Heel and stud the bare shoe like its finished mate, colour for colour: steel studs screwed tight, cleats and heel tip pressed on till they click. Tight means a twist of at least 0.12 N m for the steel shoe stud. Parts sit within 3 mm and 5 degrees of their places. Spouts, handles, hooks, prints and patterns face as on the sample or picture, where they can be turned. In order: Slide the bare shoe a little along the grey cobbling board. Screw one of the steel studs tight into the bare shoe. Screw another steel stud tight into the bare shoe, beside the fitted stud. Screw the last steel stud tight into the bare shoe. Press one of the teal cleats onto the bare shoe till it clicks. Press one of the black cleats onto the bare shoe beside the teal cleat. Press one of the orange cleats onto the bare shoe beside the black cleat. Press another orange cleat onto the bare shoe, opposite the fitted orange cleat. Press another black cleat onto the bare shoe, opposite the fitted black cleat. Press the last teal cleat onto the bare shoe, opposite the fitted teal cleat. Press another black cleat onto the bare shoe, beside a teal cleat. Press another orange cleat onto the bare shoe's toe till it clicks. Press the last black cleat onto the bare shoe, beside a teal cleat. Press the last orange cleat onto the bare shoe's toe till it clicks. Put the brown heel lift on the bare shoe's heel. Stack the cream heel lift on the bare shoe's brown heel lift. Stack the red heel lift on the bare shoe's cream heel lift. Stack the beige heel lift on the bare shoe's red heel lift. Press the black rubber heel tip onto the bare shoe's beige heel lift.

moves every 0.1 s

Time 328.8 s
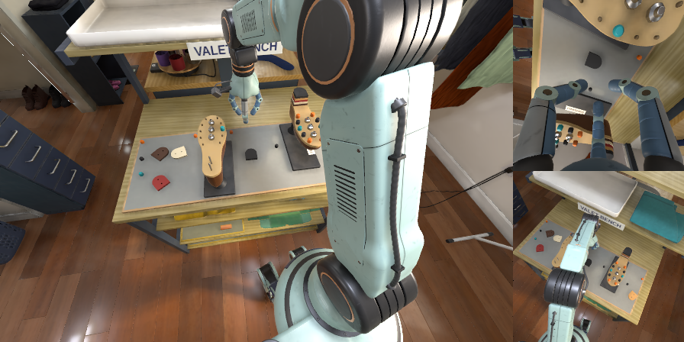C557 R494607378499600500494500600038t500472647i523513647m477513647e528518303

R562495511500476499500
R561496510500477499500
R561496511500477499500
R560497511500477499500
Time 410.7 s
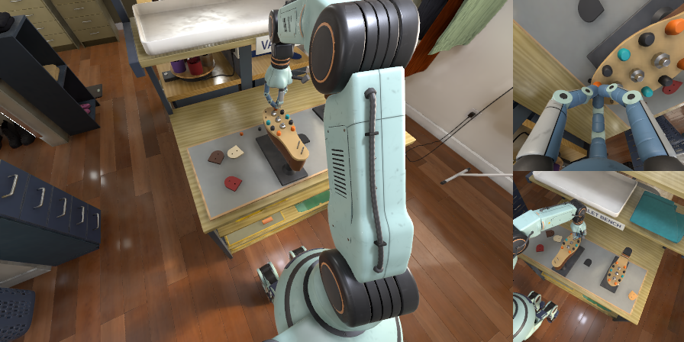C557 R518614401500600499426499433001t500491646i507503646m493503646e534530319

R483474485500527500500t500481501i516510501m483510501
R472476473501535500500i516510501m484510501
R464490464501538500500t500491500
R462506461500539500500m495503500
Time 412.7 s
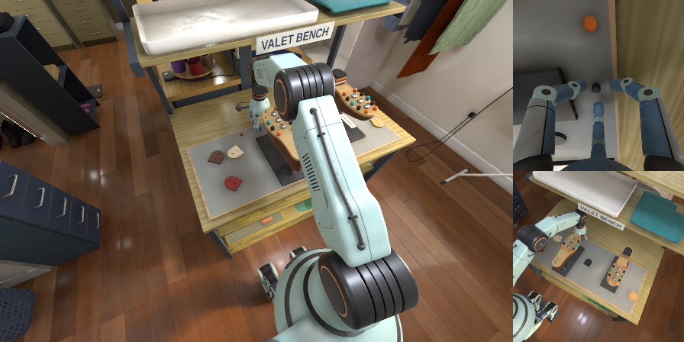C557 R503654415500600499524500597039t500472646i524514647m476514647e525559337

hold
hold
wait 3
R502505498t500504500i496498500m505497500
R503510497
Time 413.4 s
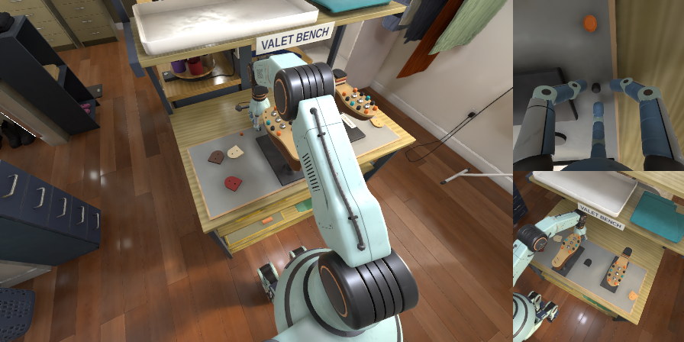C557 R503655414500600500523500597038t500473646i524514647m477513647e525558337

R502510498t500504500i496498500m505497500
R501508500t500504500i496497500m505497500
R500504500t500504500i496497500m505497500
Rt500504500i496497500m505497500
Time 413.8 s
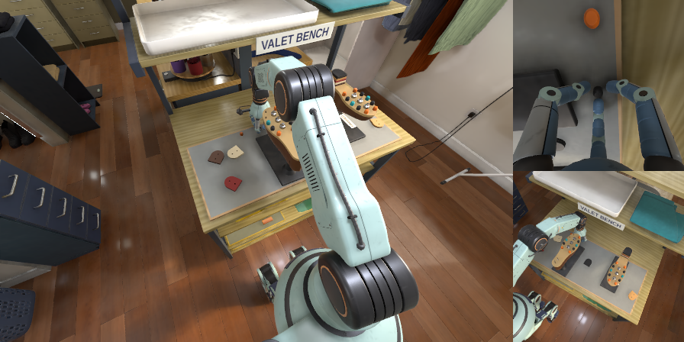C557 R503658414500600500523500597025t500479646i518510647m483510647e525560338

Rt500504500i496498500m505497500
Rt500504500i495498500m505497499
Rt500504500i495498500m505497499
Rt500504500i495497500m505497500
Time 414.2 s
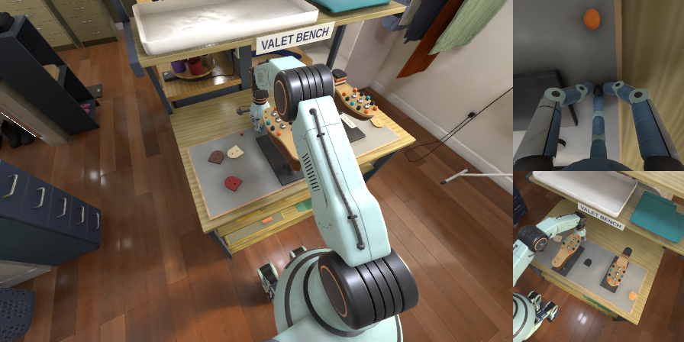C557 R503658414500600500523500597014t500483646i514508647m489507647e525559338

Rt500502500i499499500m501500500
Rt500503498i496497497m504498497
Rt500506497i491495495m508495495
Rt500508496i488493493m511493493
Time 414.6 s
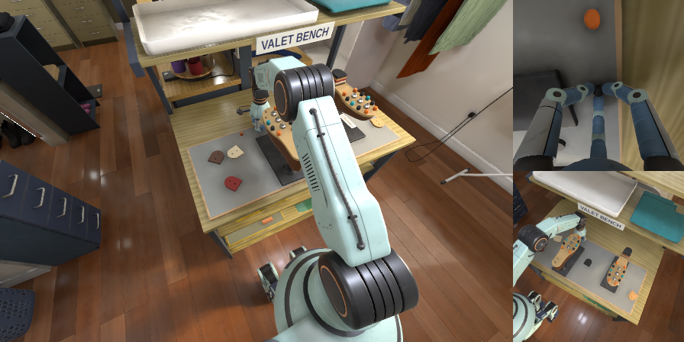C557 R503658414500600500523500597012t500485646i512507646m490506646e525559338

R500499500i489494494
R497494500500501500500m510495494
R493490499500503500500
R483493493500505500500i490494495
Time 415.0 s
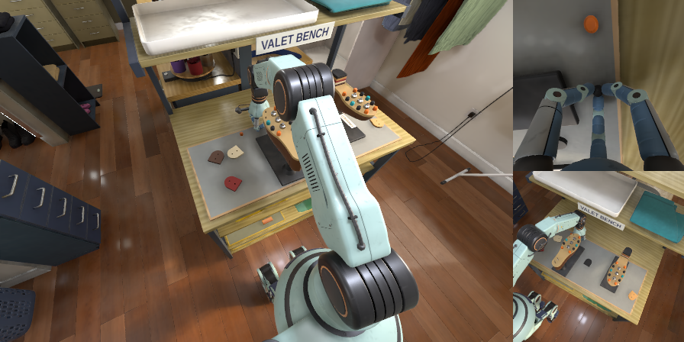C557 R502656413500600500525500597011t500485646i512507646m490505646e524559337

R473496484500506500500
R469489472500506500500
R471479462500507500500
R476470457500507500500
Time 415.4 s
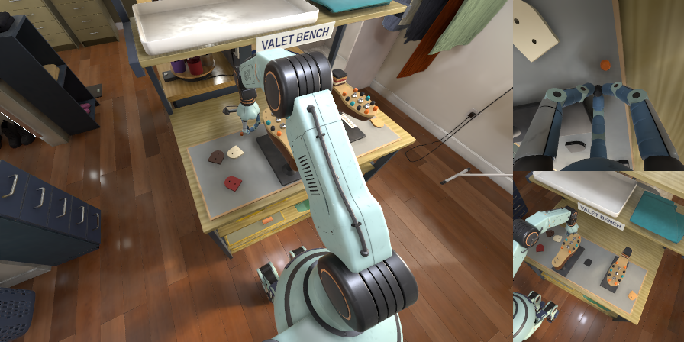C557 R490651402500600500535500594011t500485646i512507646m491506646e519549330

R483465456500507500500
R494458461499507501500
R505453470499507500500i490494494m508495495
R516450485499507500500
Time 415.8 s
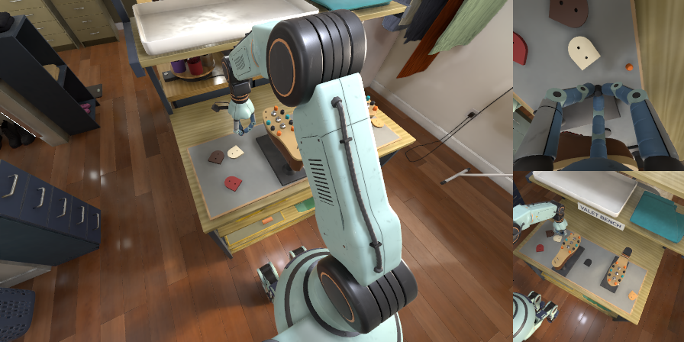C557 R487633385500600501544499590011t500485646i512507646m491506646e520531315

R525450499499507500500
R533455509499507500500
R536463512499507500500
R535479510499506500500
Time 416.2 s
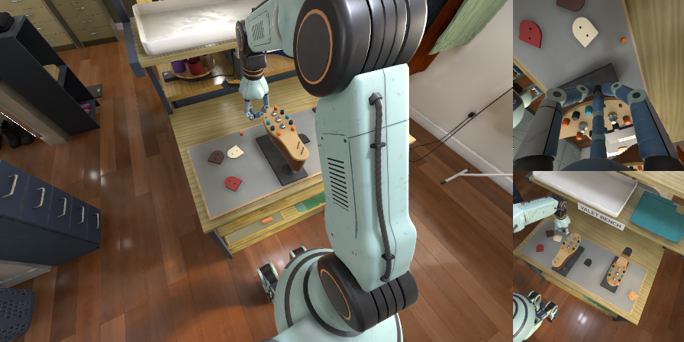C557 R500613387499600500554500584011t500485646i512507646m490505646e528523310

R531494507500506499500
R521504504500505499500
R510508502500503499500
R504506501
